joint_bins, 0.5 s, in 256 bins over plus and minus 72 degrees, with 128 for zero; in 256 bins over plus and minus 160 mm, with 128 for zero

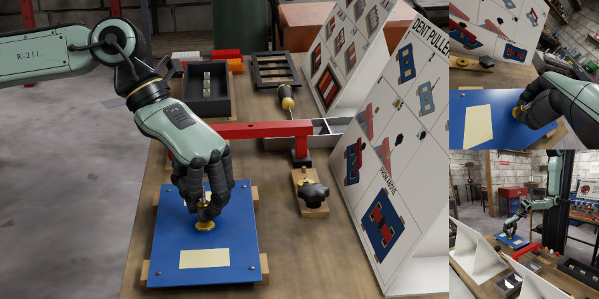R joints 17 -10 106 -25 -68 44, 461 -184 57, 0 0 -100, 54 -84 1, 10, tips 19 41 149, 31 71 150, 8 69 149, -14 51 67. Torso joints 838. Camera 262 -1073 534, 24 89 -39, 96 -28 -5

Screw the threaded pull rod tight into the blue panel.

115 145 111 108 85 196 0 128 128 128 128 128 128 128 128 128 128 128 128 128
